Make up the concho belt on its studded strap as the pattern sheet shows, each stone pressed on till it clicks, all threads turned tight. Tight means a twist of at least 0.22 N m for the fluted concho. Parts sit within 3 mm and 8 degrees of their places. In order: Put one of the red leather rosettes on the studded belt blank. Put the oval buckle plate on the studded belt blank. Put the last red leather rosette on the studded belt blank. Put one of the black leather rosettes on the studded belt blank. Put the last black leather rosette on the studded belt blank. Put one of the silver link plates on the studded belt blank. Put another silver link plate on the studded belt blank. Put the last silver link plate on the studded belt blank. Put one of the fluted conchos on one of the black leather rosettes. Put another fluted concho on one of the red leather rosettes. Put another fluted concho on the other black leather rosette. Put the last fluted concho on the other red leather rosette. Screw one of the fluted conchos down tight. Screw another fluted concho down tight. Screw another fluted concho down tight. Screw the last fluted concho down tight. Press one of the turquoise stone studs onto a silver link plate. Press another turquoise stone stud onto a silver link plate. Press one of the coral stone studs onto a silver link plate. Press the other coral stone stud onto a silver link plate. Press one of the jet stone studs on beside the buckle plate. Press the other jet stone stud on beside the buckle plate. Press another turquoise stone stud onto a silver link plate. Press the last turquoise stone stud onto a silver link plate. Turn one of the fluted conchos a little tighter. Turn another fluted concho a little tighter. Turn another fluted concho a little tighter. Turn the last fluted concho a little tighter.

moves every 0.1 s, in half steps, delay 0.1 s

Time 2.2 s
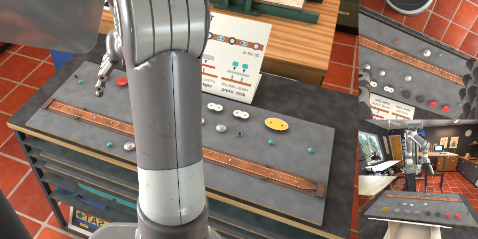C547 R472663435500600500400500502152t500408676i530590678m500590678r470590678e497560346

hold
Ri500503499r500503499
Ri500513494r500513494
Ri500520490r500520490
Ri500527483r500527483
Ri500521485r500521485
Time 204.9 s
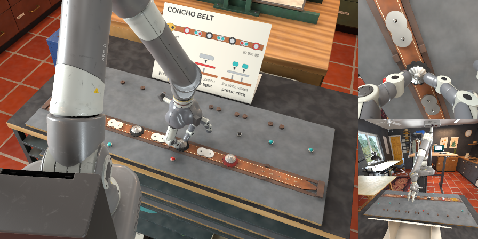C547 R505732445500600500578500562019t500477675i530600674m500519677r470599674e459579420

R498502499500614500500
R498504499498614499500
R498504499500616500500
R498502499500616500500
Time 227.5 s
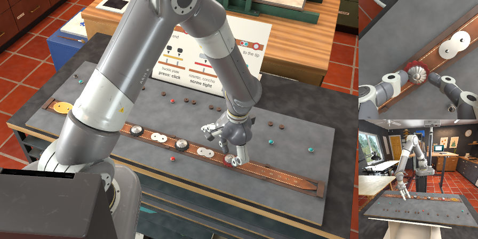C547 R544731429500600500447500585033t500470676i530625657m500527678r470623658e497580403

R499502497500390500500
R500502500500390500500
R500504500500392500500
R501504498500410500500
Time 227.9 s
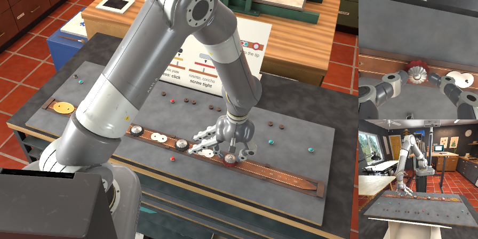C547 R544732429500600500401500515033t500470676i530625657m500527678r470623658e503579395

R499502497500434500500
R500500500500464500500
hold
hold
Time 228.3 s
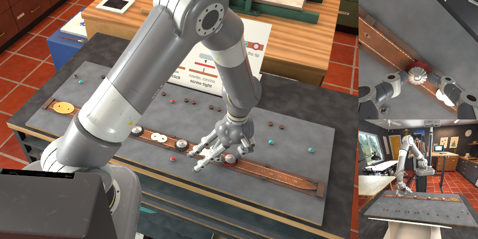C547 R544732429500600500404500473033t500470676i530625657m500527678r470623658e507580391

hold
R498500499500500500500t500505500m500495500r500502498
hold
Rt500505500m500495500
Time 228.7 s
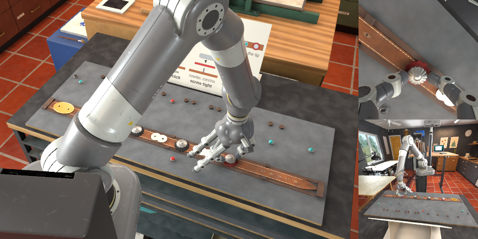C547 R544732429500600500404500473029t500472676i530625657m500525678r470623659e507580391

Rt500500499m500495500r500502498
Rt500503499i500499501m500496499
Rt500506498i500494505m500493497r500498501
R500500500500512500500i500493506r500495504e494500508
R499500502500536500500t500507498i500492506m500494498r500494505
R499502502500564500500i500492506r500496503
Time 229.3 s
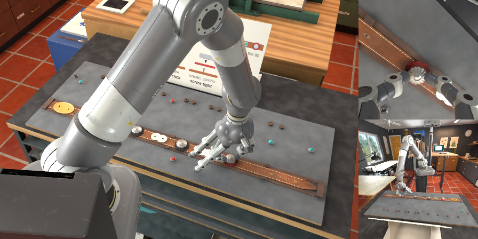C547 R544732429500600500403500477023t500474676i530620661m500520677r470617664e506580391

R499502502500590500500t500505499i500492506r500498502
R499502502500606500500i500492505r500498501
R499502502499612502500i500492505r500498501
R501502503499612502500i500492505e472506539
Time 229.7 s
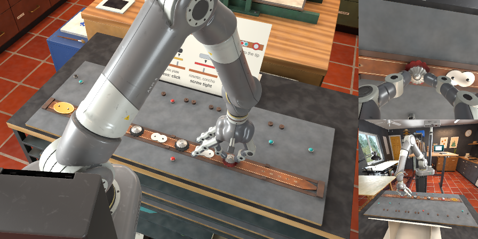C547 R544732429500600500408500539021t500475675i530610668m500519677r470612667e502579396

R502502501500612500500i500493504
R500502500500612500500
R500504500500612500500
R500504500500612500500
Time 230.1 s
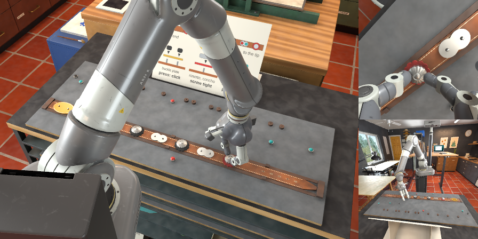C547 R544732429500600500469500595020t500476676i530602673m500519677r470606672e496580404

R500502500500612500500e470512542
R500504500500612500500
R500504500500612500500
R500502500500612500500
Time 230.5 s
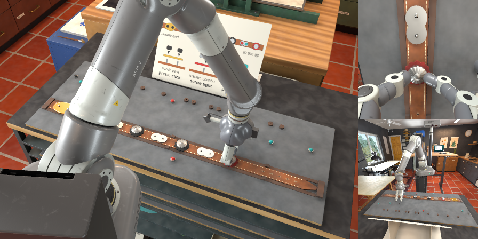C547 R545732429500600500552500585020t500476675i530601673m500519677r470606672e490582412

R500504500500612500500
R498504499500612500500
R498502499500612500500i500499501m500496499
R498504499500610500500t500504499e463532548
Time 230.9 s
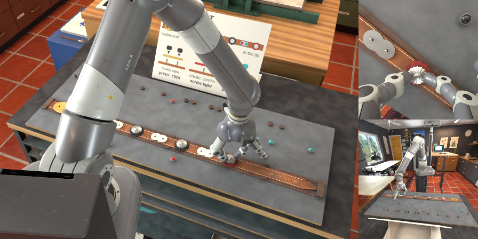C547 R545732429500600500599500516020t500476675i530601673m500519677r470606672e483586421

R498504499500612500500m500495499
R498504499500612500500
R498504499500612500500
R498504499500612500500
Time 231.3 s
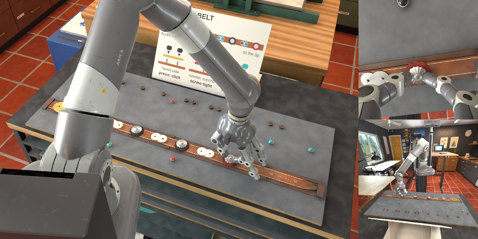C547 R545732429500600500577500436019t500477675i530600674m500520677r470606672e475593430

R498504499500612500500
R498504499500612500500
R497504501499612502500
R497504501499612502500e466558537
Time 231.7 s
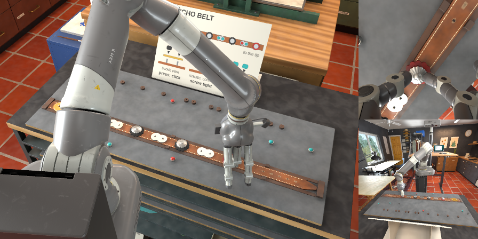C547 R544732429500600500502500400019t500477675i530600674m500519677r470606672e467602439

R497504501500612500500
R497504501500610500500
R497504501500608500500
R499504502500600500500
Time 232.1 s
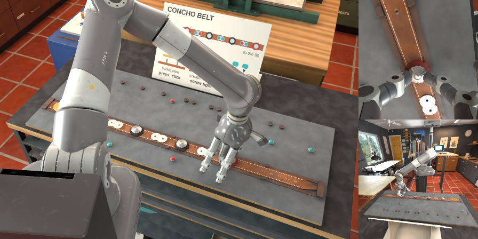C547 R544732429500600500426500432017t500477675i530600674m500519677r470606672e460614446

R499504502499580502500t500503499m500495498
R500506500499556502500
R501506498500528500500
hold
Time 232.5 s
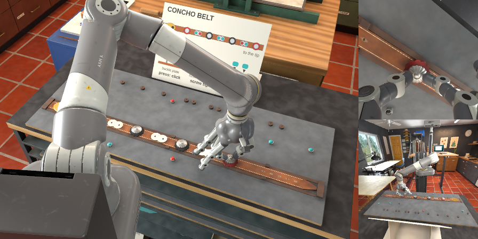C547 R544732429500600500401500487015t500479674i530600674m500518677r470606672e456622449

hold
R498504499m500495499
R498502499t500500501i500504497m500498500r500510493
R500500500t500495501i500515491m500504501r500508494
R501498498t500492501i500522485m500509501r500513490
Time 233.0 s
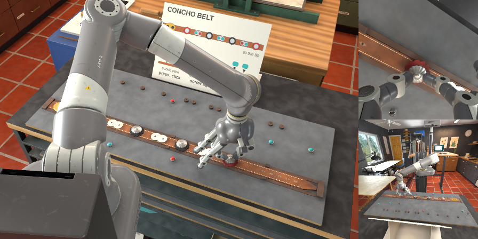C547 R544732429500600500400500491015t500479674i530601674m500518677r470607671e455623449

R499494497t500491501m500510501r500511492
R498486499i500511491
R500478500r500505496
R500472500r500506494
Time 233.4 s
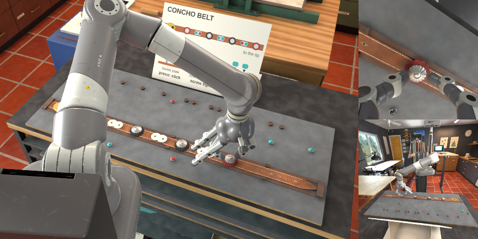C547 R544730429500600500400500491032t500472676i530622659m500527678r470618663e455622449

R500466500r500505495
R500466500
R501478498
hold
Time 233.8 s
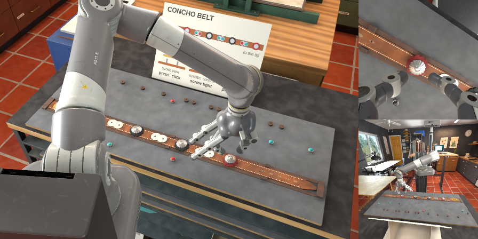C547 R544723429500600500400500491034t500470676i530625657m500528678r470624657e454617447

hold
hold
hold
Rt500491504m500509503
Rt500470507m500529506
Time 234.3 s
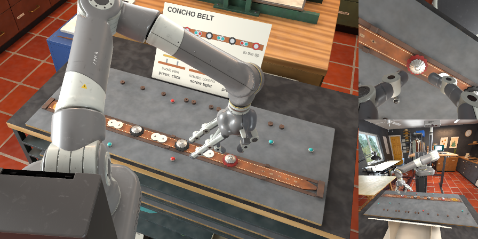C547 R544722429500600500400500491035t500470676i530625657m500528678r470624657e454617447

Rt500451504m500545503
Rt500447497m500548497
Rt500464494m500536494
Rt500480493m500519495
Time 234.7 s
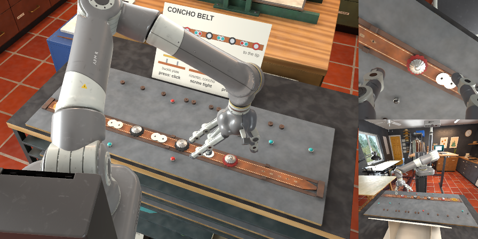C547 R544722429500600500400500491134t500420681i530625657m500578681r470624657e454617447

Rt500492496
Rt500496498
Rt500502499m500496500
R502500501500496500500t500511499m500488500
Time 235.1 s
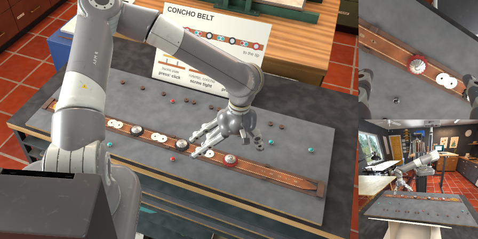C547 R544722429500600500400500491152t500409676i530625657m500590678r470624657e454617447

R506500502500492500500t500511500m500488500
R513502502500486500500t500510500m500489500
R519502503500480500500t500508500m500489500
R525502502500476500500t500507500m500489500
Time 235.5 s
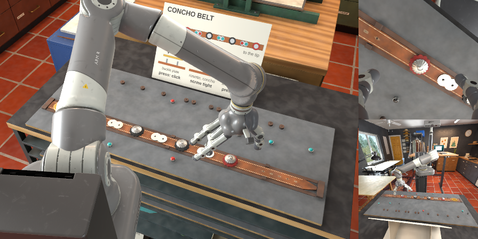C547 R546722429500600500402500482130t500421676i530625657m500575678r470624657e456616447

R527502503500474500500t500506500m500489500
R528504504500476500500t500506500m500489500
R528502504500476500500t500507499m500489500
R529500503500476500500t500508499m500489500
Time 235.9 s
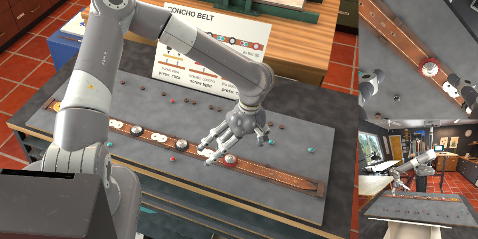C547 R552723430500600500407500464108t500429677i530625657m500561678r470624657e462615446

R528500504501476498500t500509499m500488500
R528500504501476498500t500509500m500488496
R528500504500476500500t500509500m500488490
R528500504500476500500t500509500m500487483
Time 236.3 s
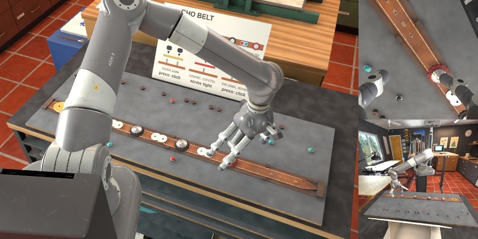C547 R558723431500600500415500447083t500439676i530625657m500545676r470624657e468614444

R529500503500476500500t500510500m500489486
R528500504500476500500t500509499m500490492
R527500506501476498500t500512492m500490498
R528498504501476498500t500512487m500495499
